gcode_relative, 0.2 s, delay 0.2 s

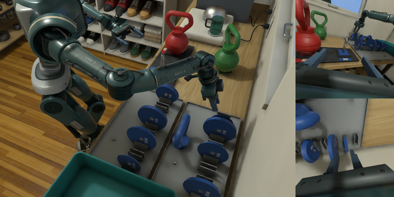R 607 -474 990, 31 -23 -92, 54 84 -3, 34. L 391 81 972, 55 -83 -11, -83 -56 -1, 110. Base. Camera 189 -1044 1712, 17 67 -72, 97 -24 0

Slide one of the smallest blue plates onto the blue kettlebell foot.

T1 G91 G1 X-0.1 Y-0.3 Z0.0 A0.1 B0.1 C-0.3 S33.8
